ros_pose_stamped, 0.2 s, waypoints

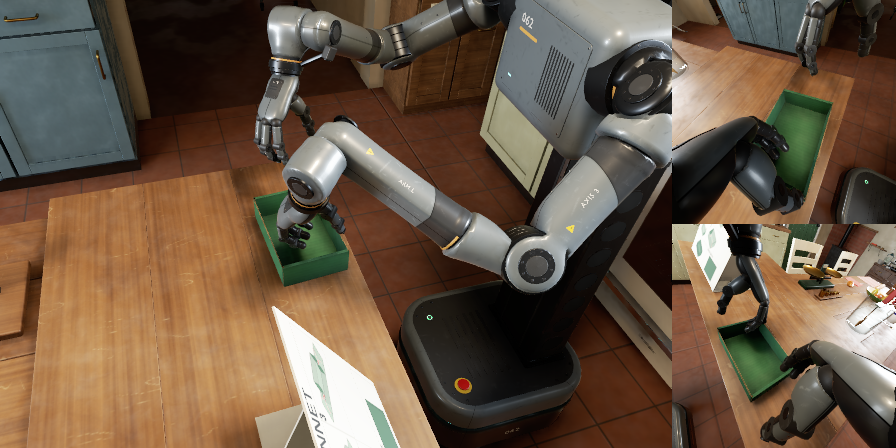R 545 -135 146, -31 8 -95, 79 57 -21, 73, tips 17 2 124, 28 92 125, 6 92 125, -17 92 121. L 544 69 101, -53 -4 -85, -71 57 42, 55, tips 17 -11 123, 27 -83 125, 6 -83 124, -16 -83 121. Base. Camera 733 749 799, -22 -68 -70, -96 27 3
right_pose: {position: {x: 0.5446, y: -0.1351, z: 0.1457}, orientation: {x: -0.460, y: -0.874, z: 0.037, w: 0.155}}
right_gripper: {position: 0.0734}
right_thumb: {thumb_x: 0.0168, thumb_y: 0.0017, thumb_z: 0.1240}
right_index: {index_x: 0.0277, index_y: 0.0916, index_z: 0.1251}
right_middle: {middle_x: 0.0056, middle_y: 0.0916, middle_z: 0.1246}
right_ring: {ring_x: -0.0166, ring_y: 0.0918, ring_z: 0.1213}
left_pose: {position: {x: 0.5437, y: 0.0693, z: 0.1012}, orientation: {x: 0.451, y: -0.848, z: -0.113, w: 0.254}}
left_gripper: {position: 0.0552}
left_thumb: {thumb_x: 0.0167, thumb_y: -0.0111, thumb_z: 0.1234}
left_index: {index_x: 0.0268, index_y: -0.0826, index_z: 0.1249}
left_middle: {middle_x: 0.0056, middle_y: -0.0828, middle_z: 0.1245}
left_ring: {ring_x: -0.0158, ring_y: -0.0826, ring_z: 0.1213}
base: {forward: 0.0000, left: 0.0000, turn_left: 0.000}

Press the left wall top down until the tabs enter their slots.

right_pose: {position: {x: 0.5403, y: -0.1453, z: 0.1521}, orientation: {x: -0.468, y: -0.871, z: 0.033, w: 0.148}}
right_gripper: {position: 0.0811}
right_thumb: {thumb_x: 0.0169, thumb_y: -0.0025, thumb_z: 0.1240}
right_index: {index_x: 0.0276, index_y: 0.0956, index_z: 0.1251}
right_middle: {middle_x: 0.0056, middle_y: 0.0960, middle_z: 0.1246}
right_ring: {ring_x: -0.0165, ring_y: 0.0958, ring_z: 0.1212}
left_pose: {position: {x: 0.5398, y: 0.0775, z: 0.1200}, orientation: {x: 0.464, y: -0.846, z: -0.105, w: 0.241}}
left_gripper: {position: 0.0625}
left_thumb: {thumb_x: 0.0167, thumb_y: -0.0083, thumb_z: 0.1234}
left_index: {index_x: 0.0267, index_y: -0.0852, index_z: 0.1249}
left_middle: {middle_x: 0.0056, middle_y: -0.0854, middle_z: 0.1245}
left_ring: {ring_x: -0.0157, ring_y: -0.0855, ring_z: 0.1213}
